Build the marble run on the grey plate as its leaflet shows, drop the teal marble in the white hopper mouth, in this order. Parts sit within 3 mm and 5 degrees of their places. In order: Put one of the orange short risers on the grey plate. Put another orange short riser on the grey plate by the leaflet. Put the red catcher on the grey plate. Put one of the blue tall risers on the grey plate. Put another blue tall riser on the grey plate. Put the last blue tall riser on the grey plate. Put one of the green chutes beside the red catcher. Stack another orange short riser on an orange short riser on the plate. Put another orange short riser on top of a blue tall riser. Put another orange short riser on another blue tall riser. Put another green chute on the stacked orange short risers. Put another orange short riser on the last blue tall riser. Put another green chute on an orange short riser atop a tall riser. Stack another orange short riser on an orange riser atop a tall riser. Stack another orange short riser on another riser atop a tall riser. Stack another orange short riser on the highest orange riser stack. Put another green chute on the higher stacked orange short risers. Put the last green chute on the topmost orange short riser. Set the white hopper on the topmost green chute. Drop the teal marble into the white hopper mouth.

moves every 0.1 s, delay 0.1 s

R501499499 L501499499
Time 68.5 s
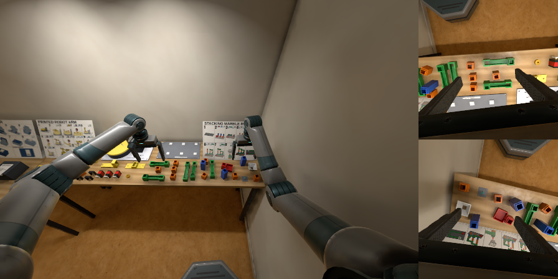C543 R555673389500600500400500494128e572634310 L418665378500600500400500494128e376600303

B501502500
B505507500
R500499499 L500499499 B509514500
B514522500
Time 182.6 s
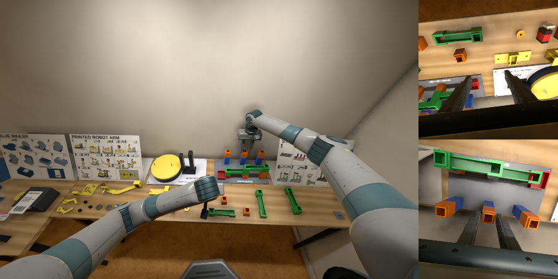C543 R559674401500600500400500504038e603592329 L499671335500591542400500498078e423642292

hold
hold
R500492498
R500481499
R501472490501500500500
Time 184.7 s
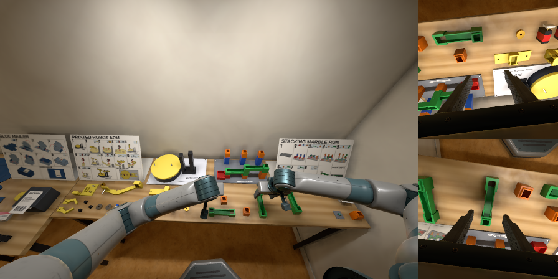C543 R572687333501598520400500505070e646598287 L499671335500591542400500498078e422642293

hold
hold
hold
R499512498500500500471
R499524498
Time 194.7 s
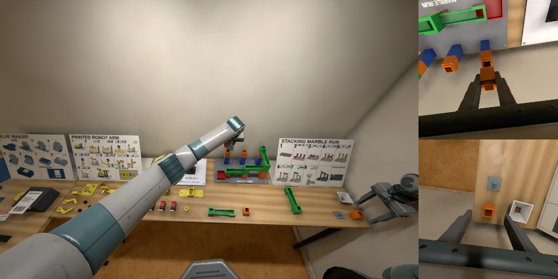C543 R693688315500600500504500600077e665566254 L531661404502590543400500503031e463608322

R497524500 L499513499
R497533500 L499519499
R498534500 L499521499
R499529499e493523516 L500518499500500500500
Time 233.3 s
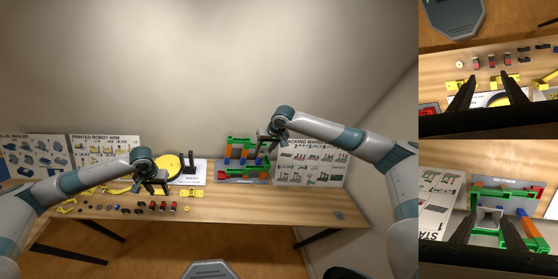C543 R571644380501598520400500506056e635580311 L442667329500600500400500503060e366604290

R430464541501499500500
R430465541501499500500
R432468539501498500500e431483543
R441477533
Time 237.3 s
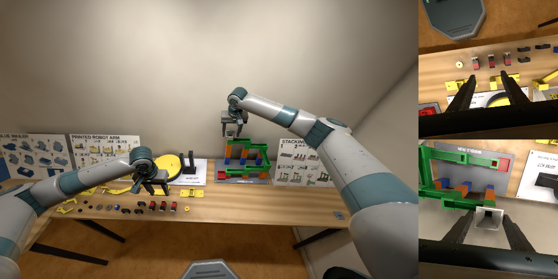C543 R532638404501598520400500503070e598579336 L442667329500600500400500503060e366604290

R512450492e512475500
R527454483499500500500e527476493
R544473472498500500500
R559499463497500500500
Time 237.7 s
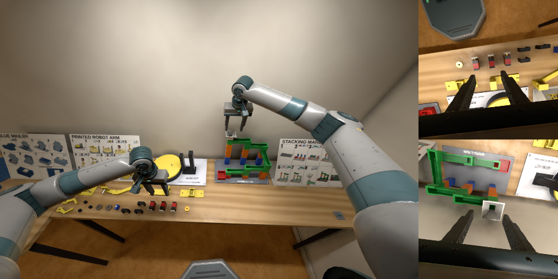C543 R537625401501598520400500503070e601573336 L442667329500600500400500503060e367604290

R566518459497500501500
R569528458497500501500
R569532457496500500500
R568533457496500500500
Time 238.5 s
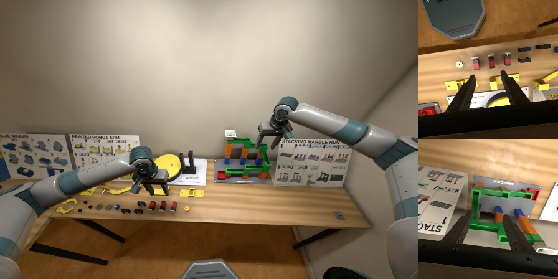C543 R577640377500599515400500503070e637577310 L442667329500600500400500503060e366604290

R568534457
R568533457497500500500
R567533457497500500500
R567533457497500500500
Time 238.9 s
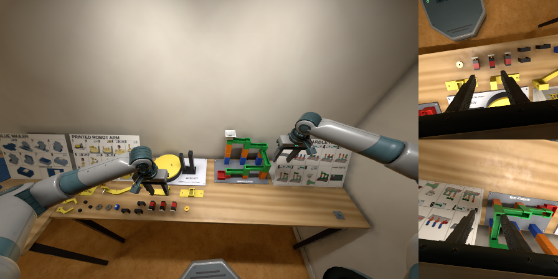C543 R598651364500599512400500503062e650577293 L442667329500600500400500503060e366604290

R567533457497500500500
R568533457497500500500
R568532457497500500500
R568532457497500499500
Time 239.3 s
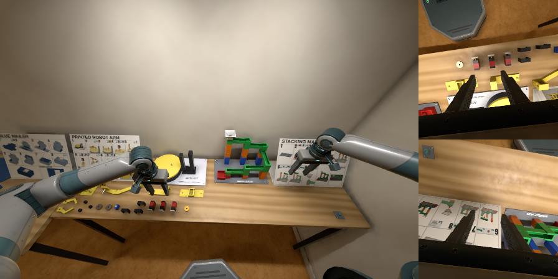C543 R618662352499600508400499503062e659574276 L442667329500600500400500503060e366604290

R568532458497500499500
R567533457497500499500
R567533458497500500500
R568533458
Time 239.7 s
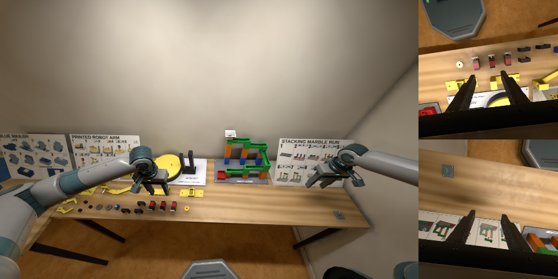C543 R639672339500600505400500503062e664569264 L442667329500600500400500503060e366604291

R568532457497500500500
R567532458
R566533458497500499500
R558534463
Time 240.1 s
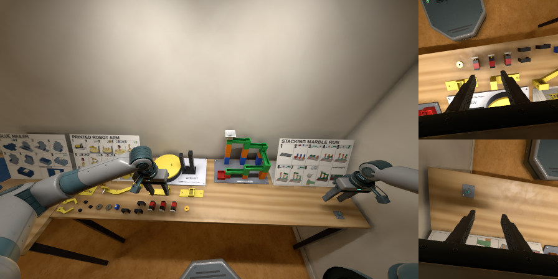C543 R660683327499600502400499503062e665566257 L442667329500600500400500503060e366604291

R546532471
R531526480499500499500
R517516489
hold
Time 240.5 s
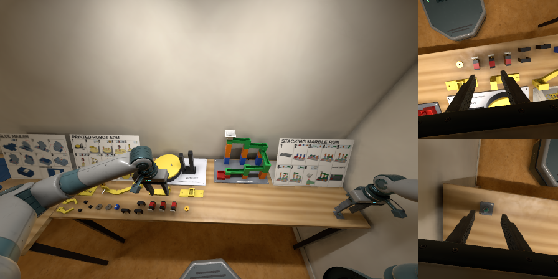C543 R674693318499600500400499503062e665567255 L441667329500600500400500503060e365604291

hold
hold
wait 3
R498498499
hold
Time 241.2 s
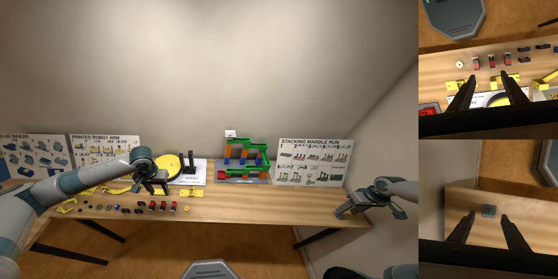C543 R675694317500600500400500503062e665568256 L441667329500600500400500503060e366604291

hold
hold
hold
R499506499500500500470
R499514498
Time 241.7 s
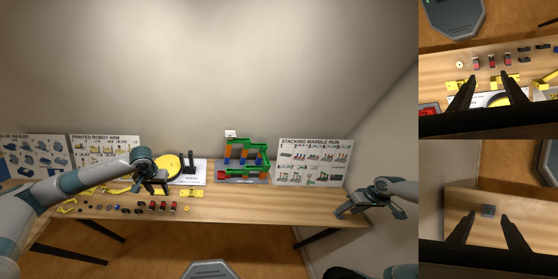C543 R675694317500600500400500503062e665568256 L442667329500600500400500503060e366604291

R498520498
R498520499
R498517499e496510510
R499513499
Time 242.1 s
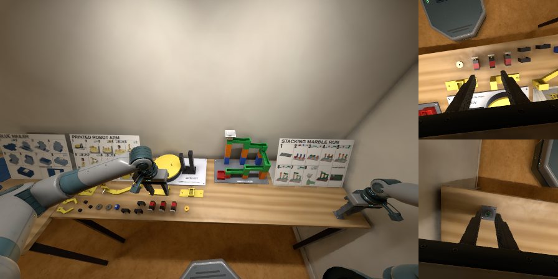C543 R675699317500600500400500503032e665571258 L442667329500600500400500503060e366604291

R499509499
R499506500
hold
hold
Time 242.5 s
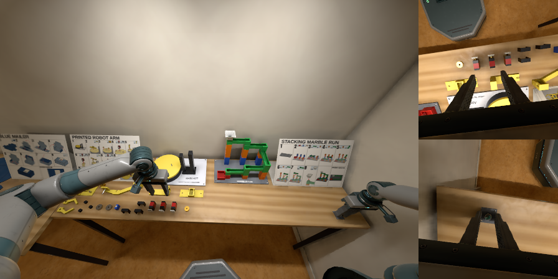C543 R675703317500600500400500503032e664574260 L441667329500600500400500503060e366605290

hold
R500499499500500500468
hold
hold
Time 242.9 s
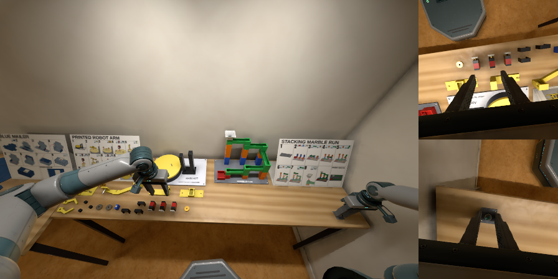C543 R675704317500600500400500503030e664574260 L441667329500600500400500503060e366605290

hold
hold
hold
R488492505
R476485512
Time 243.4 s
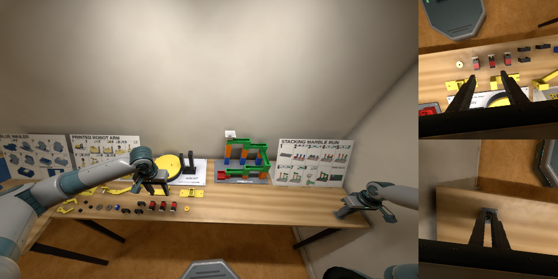C543 R675704317500600499400500503013e664574260 L442667329500600500400500503060e366605290

R459475523
R447468531
R438464536
R434462538
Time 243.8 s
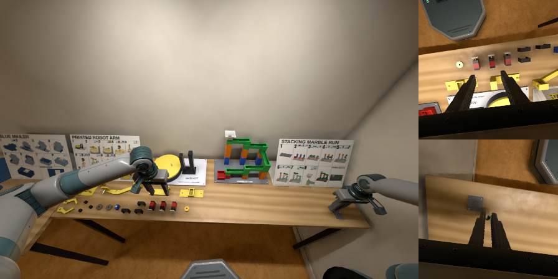C543 R663697324500600500400500503013e664573261 L441667329500600500400500503060e366605291

R432461539
R432461539
R431460540
R431460540e488509535
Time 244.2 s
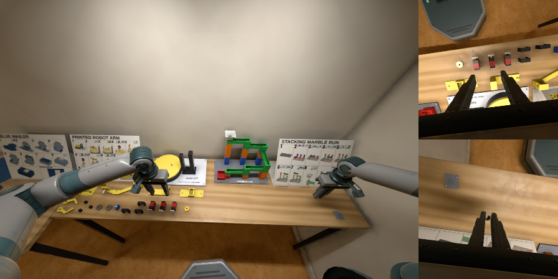C543 R643686336500600500400500503013e663573265 L442667329500600500400500503060e366605290

R431460540
R431460540
R432460539
R432460540
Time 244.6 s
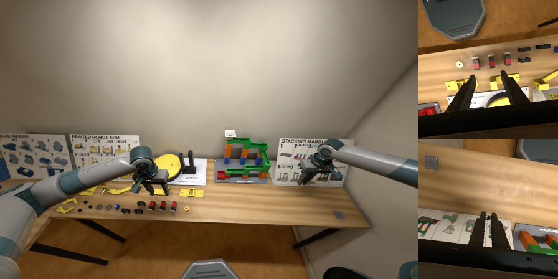C543 R622673349500600500400500503013e659575276 L442666329500600500400500503060e366604291

R431460539
R431460540
R431461539e463503557
R431461540
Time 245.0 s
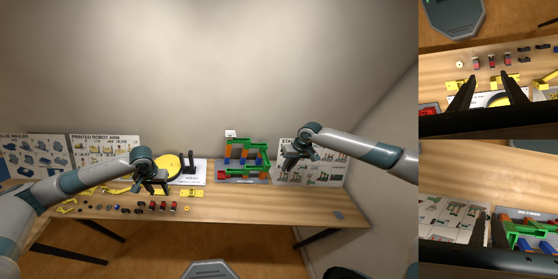C543 R601661361500600499400500503013e651579291 L442666329500600500400500503060e366604290

R431460539
R431460539
R431460539
R431460539501500500500
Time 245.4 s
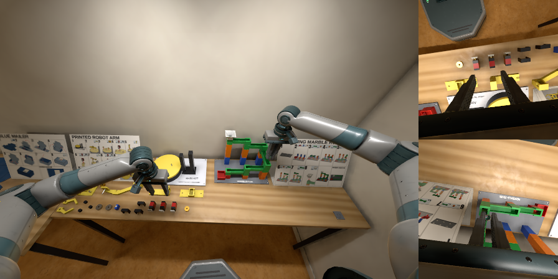C543 R580650374500600499400500503013e639579308 L442667329500600500400500503060e366604290

R431461539
R432461539e438485550
R432461539e434481548
R432461539
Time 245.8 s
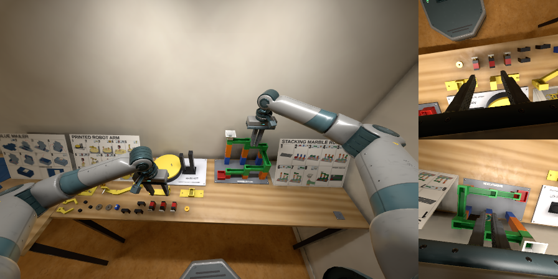C543 R560638386500600499400500503013e622576324 L442667329500600500400500503060e366604290

R431467539
R433477538
R447496530
R463513521
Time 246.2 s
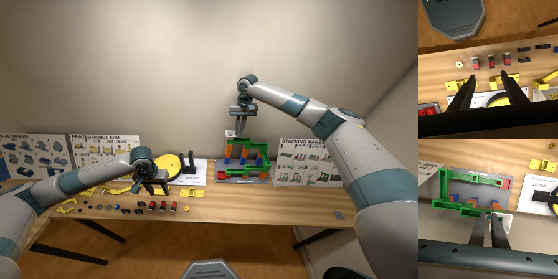C543 R539629398500600499400500503013e601570336 L442667329500600500400500503060e366604290

R481518511
hold
hold
hold
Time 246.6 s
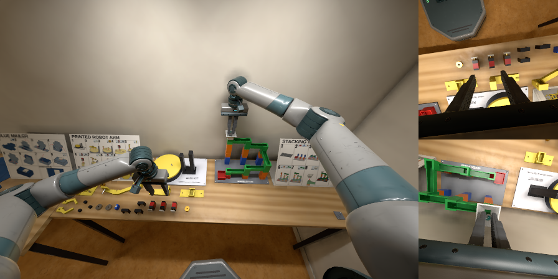C543 R532633402500600500400500503013e590571340 L442667329500600500400500503060e366604290

hold
hold
hold
R501500498
R502500498
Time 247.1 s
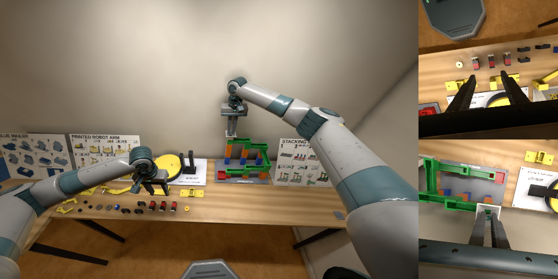C543 R532633403500600500400500503013e590572340 L442667329500600500400500503060e366604290

hold
hold
hold
hold
R501499499500500500514
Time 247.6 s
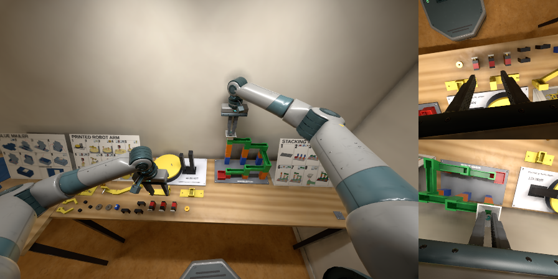C543 R532634402500600500400500503013e590572340 L442667329500600500400500503060e366604290

hold
hold
hold
R500498498
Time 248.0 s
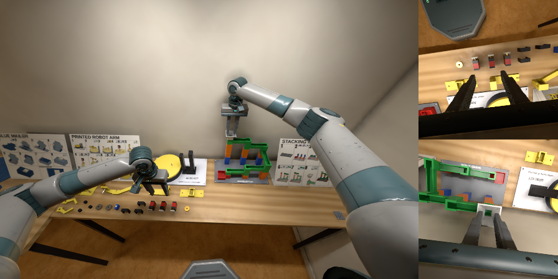C543 R532634403500600500400500503027e590572340 L442667329500600500400500503060e366604290

hold
R500492496
R500482492
R499475476
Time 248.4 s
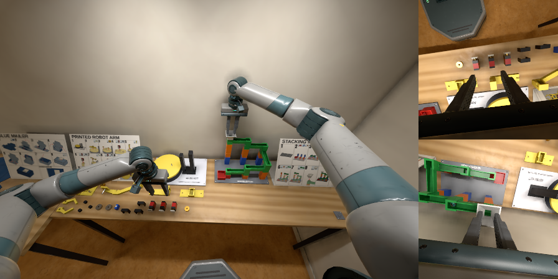C543 R532633402500600500400500503027e590572340 L442667329500600500400500503060e366604290

R498475453e525493493
R496481431500500500540e534500488
R495488416500500500540e536503486
R495493408499500500540
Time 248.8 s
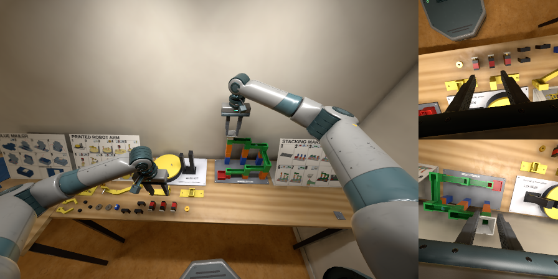C543 R531626389500600501400500503057e597570338 L442667329500600500400500503060e366604290

R494495406499500500540
R494496406498500500540e525495489
R494498406498500500520e518491492
R495502414
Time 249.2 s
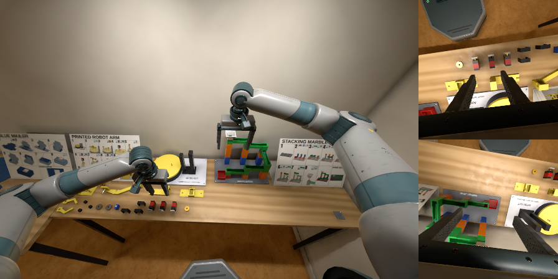C543 R529624362500600502400500503128e607571333 L442666329500600500400500503060e366604290

R496508428
R498510449
R499508470
hold
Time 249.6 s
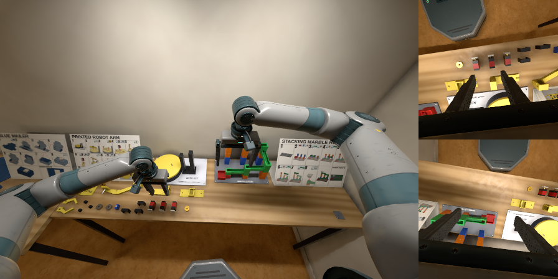C543 R528626341500600501400500503128e611570332 L442667329500600500400500503060e366604290

hold
hold
hold
hold
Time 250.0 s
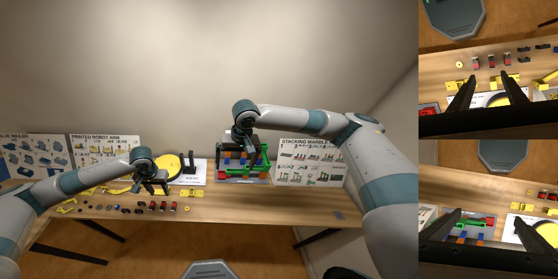C543 R528627339500600500400500503128e611571331 L442667329500600500400500503060e366604290

hold
hold
hold
hold
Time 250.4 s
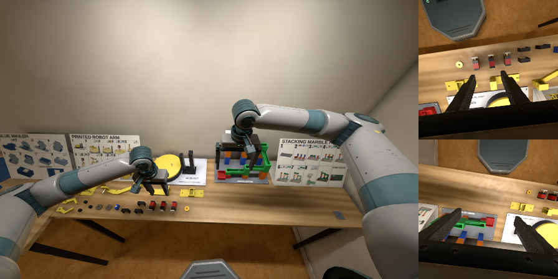C543 R528627339500600500400500503128e611571331 L442667329500600500400500503060e366604290

hold
hold
hold
hold
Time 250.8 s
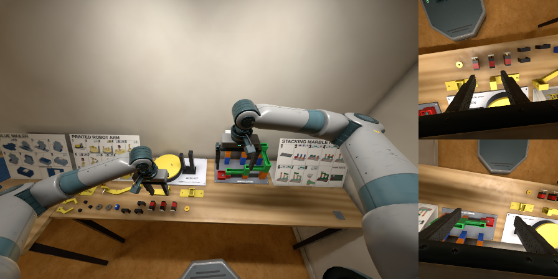C543 R528627339500600500400500503128e611571331 L442667329500600500400500503060e366604290

hold
hold
hold
hold
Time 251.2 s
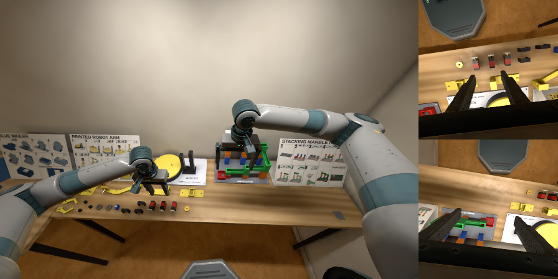C543 R528627339500600500400500503128e611571331 L442667329500600500400500503060e366604290

hold
hold
hold
hold
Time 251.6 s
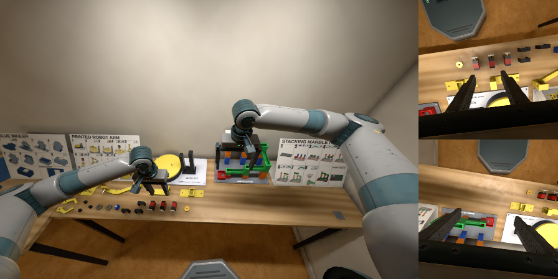C543 R528627339500600500400500503128e611571331 L442667329500600500400500503060e366604290

hold
hold
hold
hold
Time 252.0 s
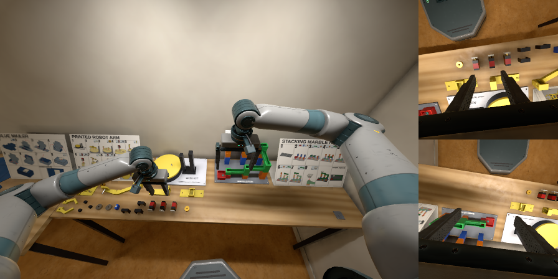C543 R528627339500600500400500503128e611571331 L442667329500600500400500503060e366604290

hold
hold
hold
hold
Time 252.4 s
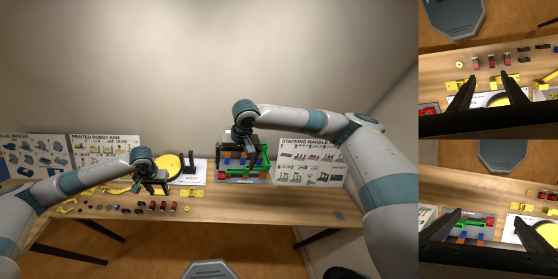C543 R528627339500600500400500503128e611571331 L442667329500600500400500503060e366604290

done
